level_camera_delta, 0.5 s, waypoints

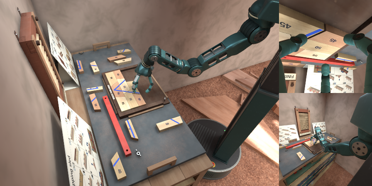R 4 763 768, -20 90 -39, 41 -29 -86, 77, tips 0 -47 153, 40 23 153, -41 23 152. Base. Camera 872, 0 72 69, 100 -1 0

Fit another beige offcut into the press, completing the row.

R477485427442584494501t500500500i501500500m499500500
